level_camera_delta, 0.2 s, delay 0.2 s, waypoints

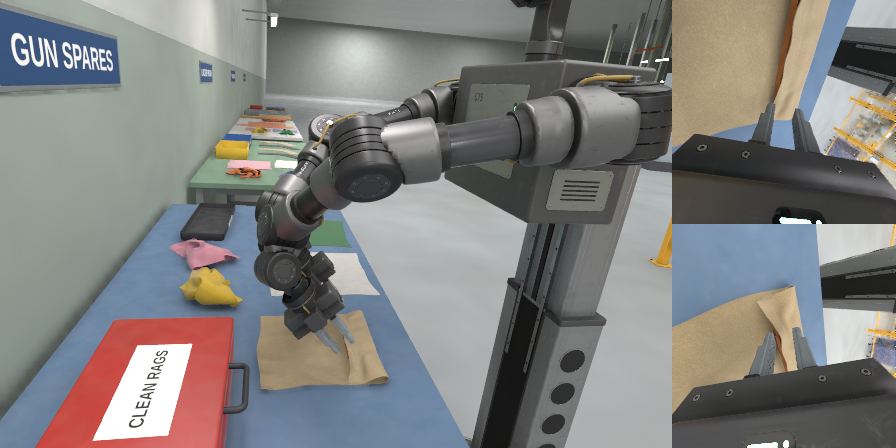R 31 487 865, 64 77 8, 76 -64 10, 25. L 48 487 714, 64 77 8, 76 -64 10, 25. Base. Camera 1351, 2 32 95, 100 -7 0

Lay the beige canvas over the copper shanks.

R471500495498500519504 L472500495497500518504 B500500500
